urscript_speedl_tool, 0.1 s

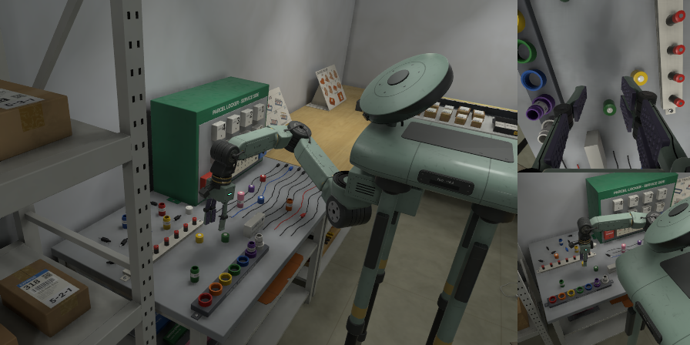R -85 741 1138, -8 100 -6, -76 -2 65, 44. Base. Camera 857, 3 43 90, 100 -8 0

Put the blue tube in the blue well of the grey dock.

speedl(in_tool([0.094, 0.210, 0.015, -0.12, 0.23, 0.37]), a=5)
rq_move(161)
set_base([0.000, 0.000, 0.00])
